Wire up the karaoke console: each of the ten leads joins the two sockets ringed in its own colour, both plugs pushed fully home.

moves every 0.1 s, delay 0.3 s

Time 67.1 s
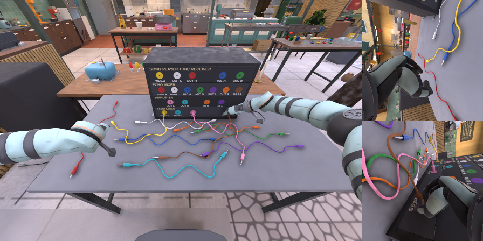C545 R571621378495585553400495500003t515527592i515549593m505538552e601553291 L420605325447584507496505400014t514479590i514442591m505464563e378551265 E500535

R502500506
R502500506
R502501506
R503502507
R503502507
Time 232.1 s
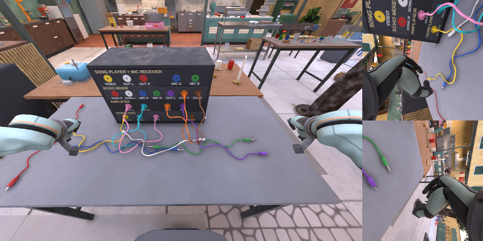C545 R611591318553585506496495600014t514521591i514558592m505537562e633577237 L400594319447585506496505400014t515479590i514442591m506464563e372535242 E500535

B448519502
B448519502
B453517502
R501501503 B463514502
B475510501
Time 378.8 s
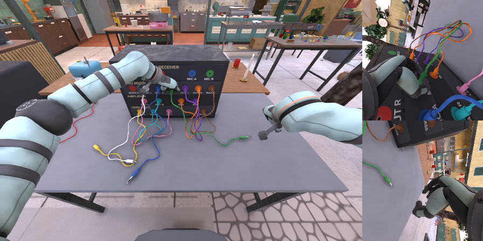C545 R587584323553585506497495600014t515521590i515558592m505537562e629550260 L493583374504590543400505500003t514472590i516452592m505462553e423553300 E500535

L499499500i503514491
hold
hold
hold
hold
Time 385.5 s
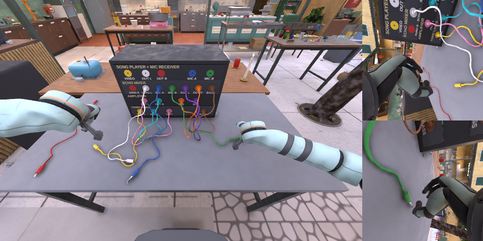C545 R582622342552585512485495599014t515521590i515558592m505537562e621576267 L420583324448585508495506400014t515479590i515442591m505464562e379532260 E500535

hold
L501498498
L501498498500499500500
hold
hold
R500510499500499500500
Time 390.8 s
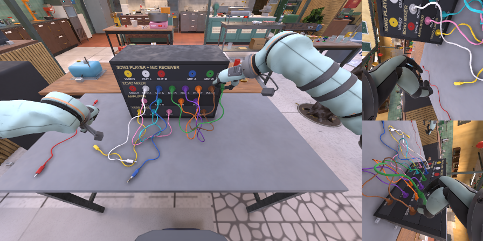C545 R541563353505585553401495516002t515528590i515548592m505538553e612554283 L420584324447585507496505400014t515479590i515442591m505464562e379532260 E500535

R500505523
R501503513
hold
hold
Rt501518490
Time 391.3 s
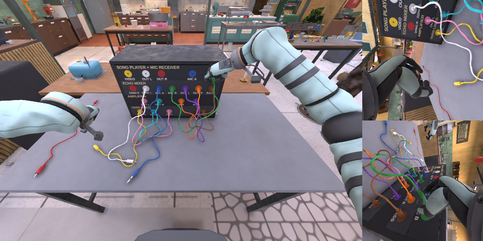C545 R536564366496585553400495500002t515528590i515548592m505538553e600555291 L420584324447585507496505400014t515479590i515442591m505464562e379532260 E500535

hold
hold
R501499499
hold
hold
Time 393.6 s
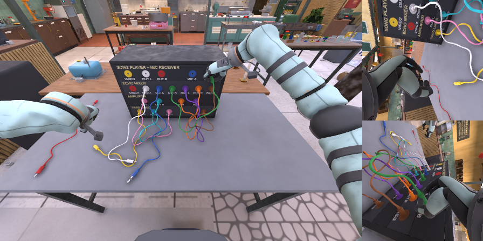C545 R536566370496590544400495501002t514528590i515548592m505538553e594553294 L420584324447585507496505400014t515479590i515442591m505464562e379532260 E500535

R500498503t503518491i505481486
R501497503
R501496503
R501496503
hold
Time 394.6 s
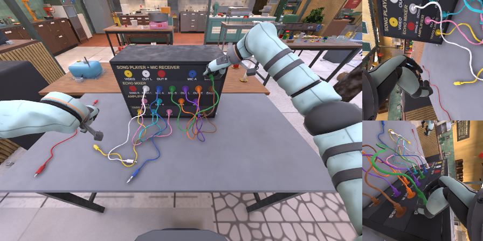C545 R536565374496590544400496501002t514528590i515548592m505538553e591552296 L420584324447585507496505400014t515479590i515442591m505464562e379532260 E500535

hold
hold
hold
hold
hold
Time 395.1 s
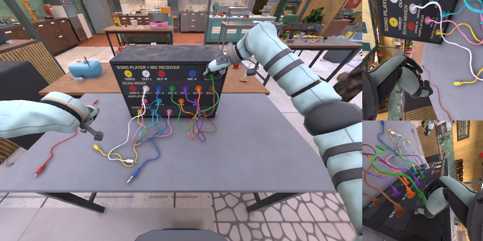C545 R536565374496590544400495501002t514528590i515548592m505538553e591552296 L420584324447585507496505400014t515479590i515442591m505464562e379532260 E500535

hold
hold
R501498502t503520488i505479483
R501497504t504522487i506478482
R501498506i506478481
R501498507
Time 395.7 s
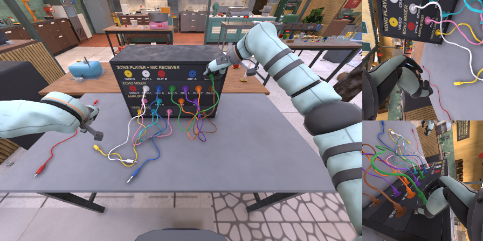C545 R536565374496590544400496501002t514528590i515548592m505538553e591552296 L420584324447585507496505400014t515479590i515442591m505464562e379532260 E500535

R502498506 L501499500
R502498505
R502499505
R503499506
R503499507
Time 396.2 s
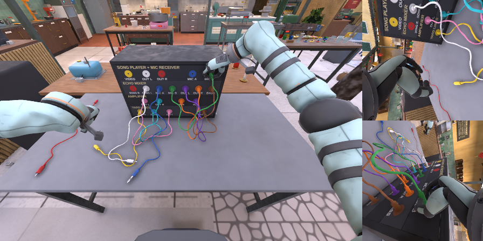C545 R536565377496590544400495501002t516528590i515548592m505538553e588551298 L420584324447585507496506400014t515479590i515442591m505464562e379533260 E500535

R503499508t501522486i505478483
R503498509
R503498508
R503498506
R503498505
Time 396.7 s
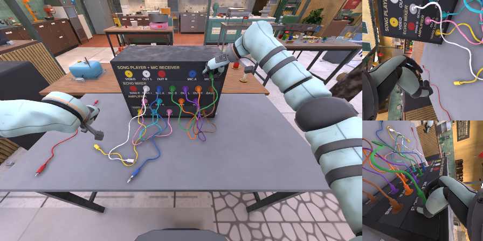C545 R536565379496590544400496501002t517529589i516548592m505538553e585551299 L420584325447585507496506400014t515479590i515442591m505464562e379533261 E500535

R503498506
R503498507
R503498507
hold
hold
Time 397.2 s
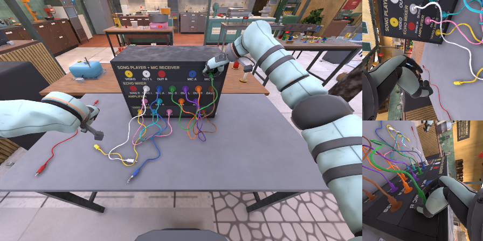C545 R536565381496590544400496500001t518529589i516549592m505538553e583550300 L420584325447585507496506400014t515479590i515442591m505464562e379533262 E500535

hold
R503498502t500516491i503482487
R502498498t500506498i501493497
R502498498t500499500i500499500
Rt500499500i500501500
Rt500498500i500501500
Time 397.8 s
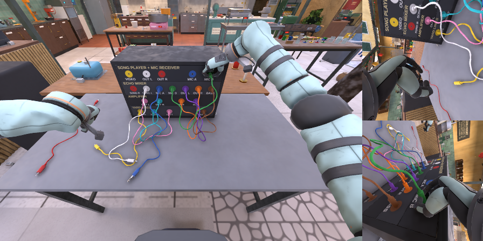C545 R537565381497589545400496501001t518530589i516549592m505538553e583550300 L420584325447585507496506400014t515479590i515442591m505464562e380533262 E500535

Rt500498500i500502499
Rt499494500i499506499m500500501
Rt497492502i498508498m500499505
Rt497495501m500498506
Ri499503500m500499506
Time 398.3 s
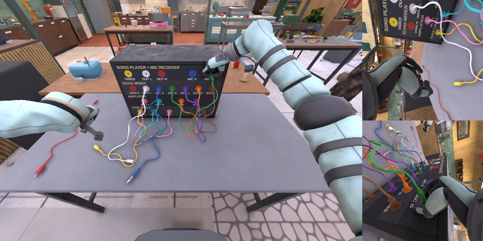C545 R537565380497590544400496501005t518527589i516552593m505538553e584550298 L420584324447585507496505400014t515479590i515442591m505464562e379532260 E500535

R501495496i500499500m500500505 L499499498500499500500
R501486491t499500500i500499500 L493502497500494500500
R501478484501502500500 L486504495500488500500
R501477474503506500500m500500501 L481506493500484500500
R501482465504510500500 L479507492500481501500
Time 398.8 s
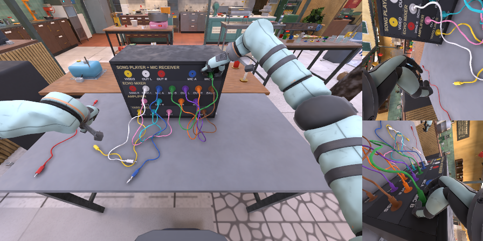C545 R537564379496590544400495501014t515521590i514559592m505536560e584549298 L420584324447585506497505400014t515479590i515442591m505464562e379532260 E500535

R502488460505513500500 L478507492500481501500
R504494460505516499500 L477507493500481500500
R508499464504517500500 L477507493500481500500
R512502471502517500500 L477508493500481500500
R517504478500517500500 L477508493500481501500e502498503
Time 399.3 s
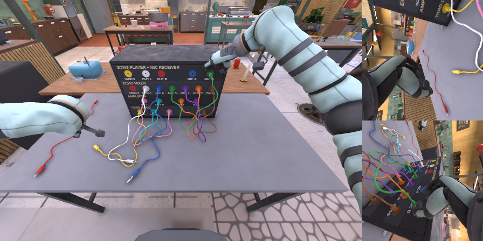C545 R537555365504587550401496516014t515521590i514558591m505536562e600548291 L409588320448585490526505404014t515479590i515442591m505464562e379533260 E500535

R520506482500518500500 L477507492500481501500
R521507483499518500500 L478507492500481500500
R521505483499518500500 L477507492500481500500
R521506483500518500500 L476507492500481500500
R521507483500517500500 L477507492500481500500
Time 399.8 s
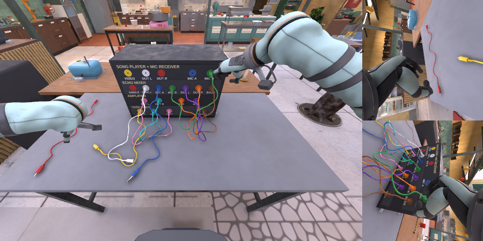C545 R545556350522584549412495547014t515521590i514558591m505536562e613545281 L396593316455585472559505420014t515479590i515442591m505464562e379532259 E500535

R522509483499518500500 L477508492500481501500
R522510484499518500500 L477508493500481501500
R523512484500518500500 L476508492500481500500
R524514484500518500500 L476507492500482500500
R525516484499518500500 L476507492500482501500
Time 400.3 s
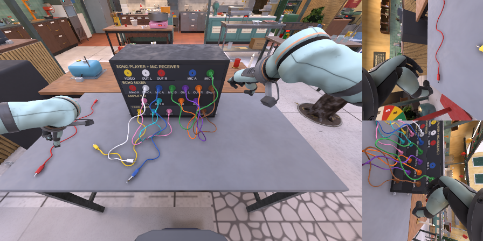C545 R557561341537584539433495574014t515521590i514558591m505536562e620541273 L384598312468585457585505447014t515479590i515442591m505464562e379534260 E500535

R526518484499518500500 L477508492500481501500
R526521484500518500500 L475510491500481500500
R526521485500518500500 L473515490501483500500
R527521485499518499500 L470526489501488501500
R526520485499517499500 L469534489500493501500
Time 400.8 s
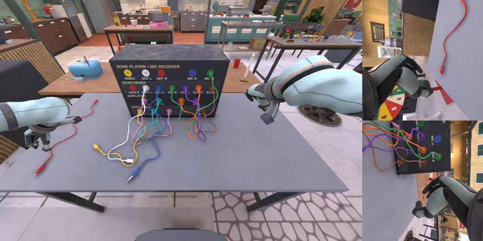C545 R571570332547585524462495592014t515521590i514558591m505536562e625539265 L371603308485584448598505481014t515479590i515442591m505464562e379536261 E500535

R521517487500514500500 L474533490
R515512491500510500500 L483524493
R508505495 L492511496501501500500
R503500498500502500500 L498502498
R501499499
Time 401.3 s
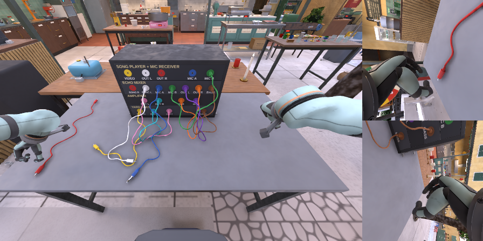C545 R585582324553585508492495600014t515521590i514558591m505536562e629540259 L355618303496584446600505501014t515479590i515442591m505464562e378543262 E500535

hold
L501502499
L501512498500502500500
L501520498500503500500
L501521498
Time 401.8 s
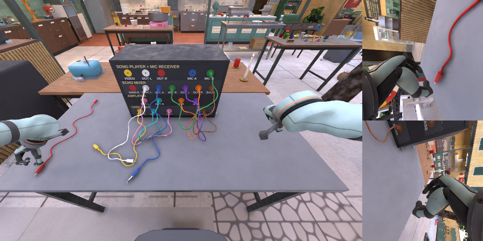C545 R587583323553584506498495600014t515521590i514558591m505536562e629541259 L353622302496585447600505501014t515479590i515442591m505464562e377545262 E500535

L501517499
L501508499
hold
hold
Lt500497501i500503501
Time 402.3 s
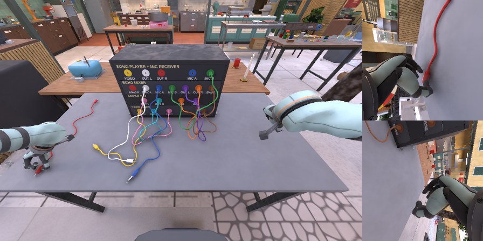C545 R587583323553584506498495600014t515521590i514558591m505536562e629541259 L353631301495584447600505498014t515479590i515442591m505464562e378549264 E500535

Lt500495501i500504501
Lt500496500i500504500
Lt500497500i501505500
Li501505500
Lt500498500i501505500
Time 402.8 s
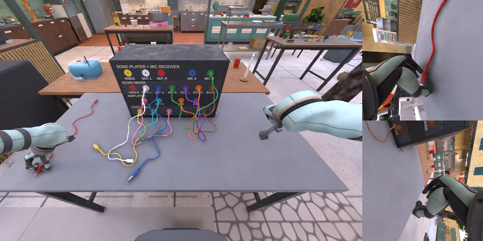C545 R587583323553584506498495600014t515521590i514558591m505536562e629541259 L353632301495585447600505498011t515477591i515444592m505464562e378550264 E500535

Lt500498500i500505500
L500499499t500499500i499500500
Lt500500499i500502499
Lt500497497i501505497m500500498
Lt501494497i502508496m500500497
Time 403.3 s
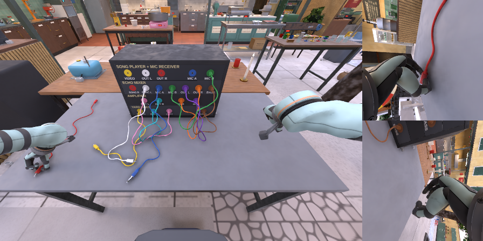C545 R587583323553584506497495600014t515521590i514558591m505536562e629541259 L353632301495585447600505498004t515474591i515450592m505464562e378550264 E500535

Li501506496
Lt501492497i501507496m500500497
Li501507497m500500497
hold
Lm500500497
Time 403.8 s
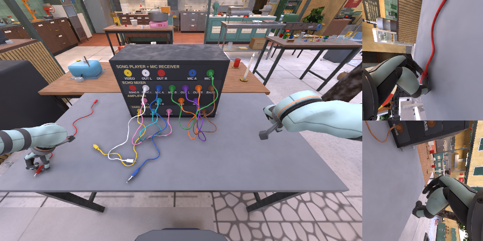C545 R587583323553584506498495600014t515521590i514558591m505536562e629541259 L353632301495585447600505498004t515474590i516451591m505464560e378550264 E500535

hold
L501495497t501489495i502510494m500500497
L502483492t502483491i503516490m500499498
L503471486t502481490i503518488
L504467476500499500500t503481489i502518487m500499499
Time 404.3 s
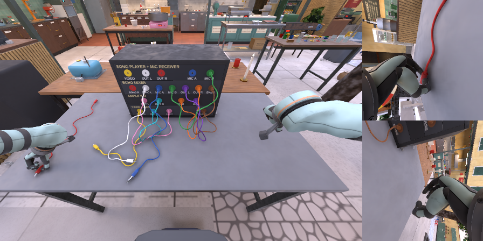C545 R587583323553585506498495600014t515521590i514558591m505536562e629541259 L353632301495585447600505498003t515473590i516451592m505464556e378550264 E500535

L506469467500498500500
L508478457500496500500i504519486
L509486450499495500500t503480488m500500499
L510489448499494500500
L510490447499494500500
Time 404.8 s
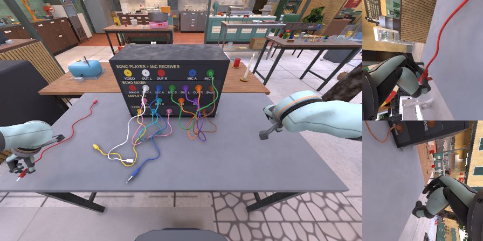C545 R587583323553584506498495600014t515521590i514558591m505536562e629541259 L355619292495585448600506499004t514473591i515451592m505462553e374540252 E500535

L509490446499494499500
L509490446499494499500
L510490446499494500500
L511489455
L513487482499504500500
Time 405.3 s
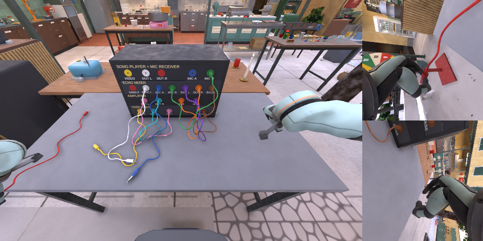C545 R587583323553584505498495600014t515521590i514558591m505536562e629541259 L360613264500585447599505508004t515473591i516452592m505462553e371532230 E500535

L516485509499511500500
L516485529499516500500t502482490i503517489
L514486539500518499500t502484491i503515490
L514487541500518499500t502482489i503517488
L514487541500518500500t503480488i504518486
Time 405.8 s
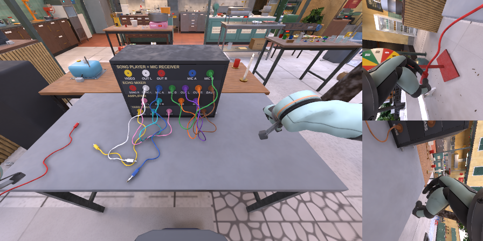C545 R587583324553584506498495600014t515521590i514558591m505536562e629541260 L367607250498585447600506505004t515473591i516452592m505462553e374527217 E500535

L515486541500519500500
L515486541501519500500
L514486541501518500500
L514487540500518500500
L514487537500519500500e503501523
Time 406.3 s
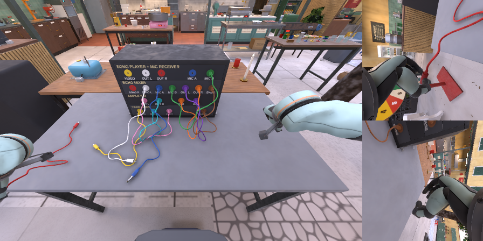C545 R587583323553584506498495600014t515521590i514558591m505536562e629541259 L374600273480584450595505470004t515473591i515452592m505462553e372530229 E500535

L515487535501519500500
L516488530501519500500
L516491525500519500500
L516491521501518500500
L516492518501518500500
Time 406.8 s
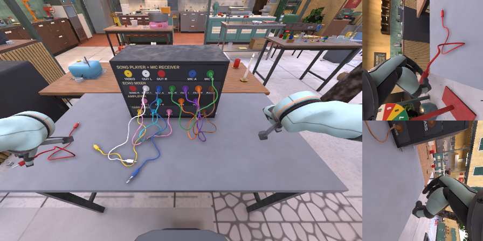C545 R587584324553584506498495600014t515521590i514558591m505536562e629541259 L381594295464584461579505439003t516472591i515452592m505462553e373532242 E500535

L517493515500519500500t501484491i504516489
L517493513500519500500t500488494i503513492m500499499
L517493512501518499500t500492496i502510495
L517493512501518499500t500490495i502510494
L516493513500519500500t500489494i502512492m500500501
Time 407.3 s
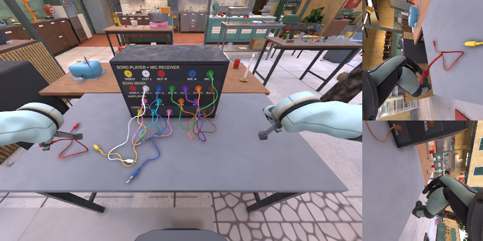C545 R587584324553585506498495600014t515521590i514558591m505536562e629541259 L390590308452584475552505415003t516472591i515452592m505462553e374532246 E500535

L516493513500519500500t501488494i503512492
L516494513500519499500t501487493i503514491
L516493513501518499500t502485492i502515489
L516493512501518500500t502483491i504517488
L516493512500519500500t502481489i504518486
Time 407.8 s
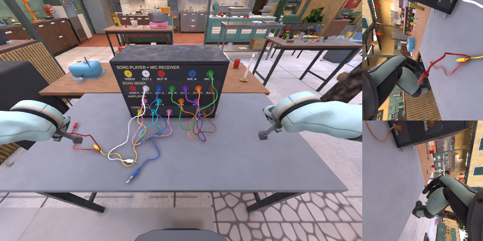C545 R587584324553585506498495600014t515521590i514558591m505536562e629541260 L399587316447584494519505402003t514472590i517452592m505462552e374532246 E500535

L516493513500519500500
L516493513501518499500t503481489
L516493513501518499500
L516493513500519500500
L515494513500519500500
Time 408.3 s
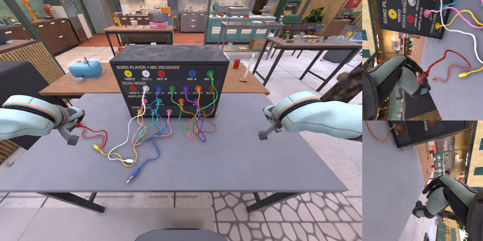C545 R587584324553585506498495600014t515521590i514558591m505536562e629541260 L408584324448584513484505401003t514472590i516452592m505462553e374532246 E500535

L515494514500519499500
L516495514500518499500
L516496514501518500500e503499509
L515497515501519500500
L515497515500519500500
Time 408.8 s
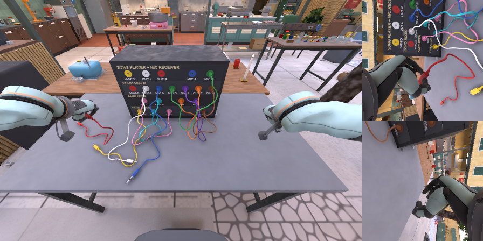C545 R587584324553585506497495600014t515521590i514558591m505536562e629541260 L417581333456585530450505413003t514472590i516452592m505462553e374532247 E500535

L515498515500519500500
L515498515500519500500
L515498516501518500500
L516498516501518500500
L516498515500519500500
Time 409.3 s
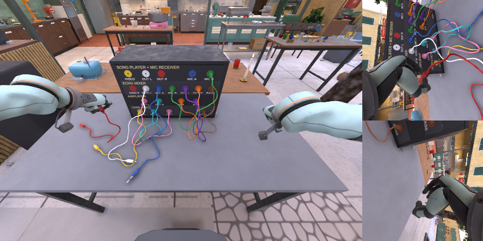C545 R587584324553585506497495600014t515521590i514558591m505536562e628541259 L426580342469585543423505436003t514472590i516452592m505462553e376533253 E500535

L515497515500519500500
L515497516501519500500
L515498516501519500500
L515498516500519500500
L514499518500517500500
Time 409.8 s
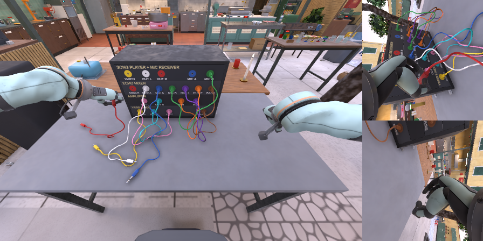C545 R587584323553585506497495600014t515521590i514558591m505536562e629541259 L435580352486585551406505466003t514472590i516452592m505462553e379536262 E500535

L510502523501512500500
L506505527501507500500
L503506526500504500500e522510525
L501505521
L500502511
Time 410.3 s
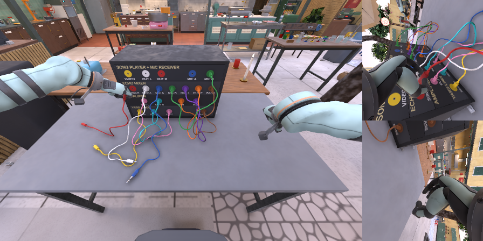C545 R587584323553585506497495600014t515521590i514558591m505536562e629541259 L443580363503585553400505498003t514472590i516452592m505462553e387543276 E500535

hold
hold
hold
hold
hold
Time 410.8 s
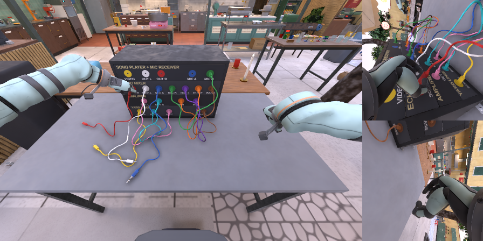C545 R587584323553585506498495600014t515521590i514558591m505536562e628541259 L444583372505585552400506501003t514472590i516452592m505462553e394547283 E500535

hold
hold
hold
Lt504482490
L500499500
L500500501498500500500
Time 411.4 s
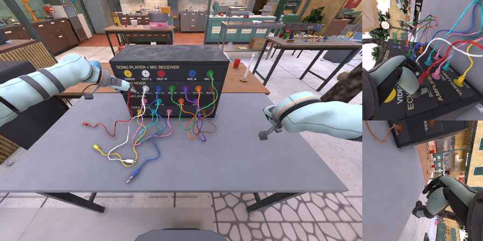C545 R587584323553585506498495600014t515521590i514558591m505536562e628541259 L444583372505585553400505501003t514472590i516452592m505462553e394547283 E500535

L500500503496500500500
L501500503495500500500
L501501503495500500500
L500501503496499500500
L500500502497500500500
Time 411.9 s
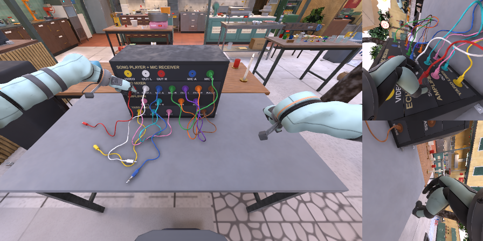C545 R587584323553585506498495600014t515521590i514558591m505536562e629541259 L444584373505587549400505501003t515472590i516452592m505462553e396547285 E500535

hold
hold
L501498500
L502499502
hold
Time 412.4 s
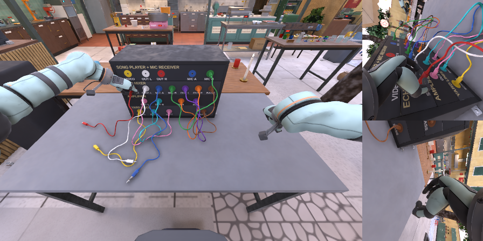C545 R587584323553585506498495600014t515521590i514558591m505536562e628541259 L444585375505590544400506501003t515472590i516452592m505462553e400547288 E500535

hold
hold
hold
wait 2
L499498498
hold
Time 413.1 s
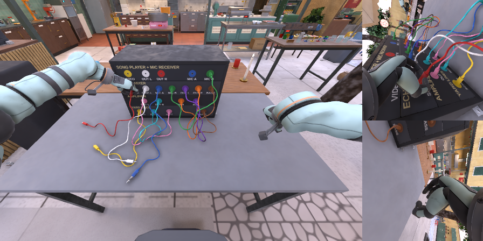C545 R587584323553585506498495600014t515521590i514558591m505536562e629541259 L445585376505590544400506501003t515472590i516452592m505462553e401548289 E500535

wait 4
L501498499t502484492i504517487
L501498500t502485493i503516488
L501498501t501486494i503515489
L501498502t501487494i503514490
L500498502501500500500t501488495e505507503
